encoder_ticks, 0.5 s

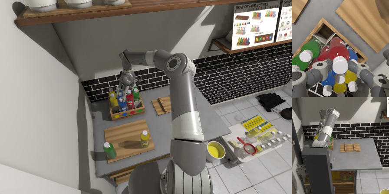R joints 19 65 51 70 -67 80 -124, 721 109 283, -6 7 -100, -67 73 9, 24, tips 0 -25 175, 30 96 176, 0 22 177, -30 94 176. Torso joints 963. Base. Camera 16 139 1028, 63 -15 -76, -23 -97 0
2269,2789,2633,2847,1281,2961,636,24,0,-25,175,30,96,176,0,22,177,-30,94,176,963,0,0,2048

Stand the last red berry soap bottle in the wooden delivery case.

2264,2852,2620,2844,1257,2901,671,9,0,-2,166,30,95,176,0,-12,160,-30,95,176,963,0,0,2048
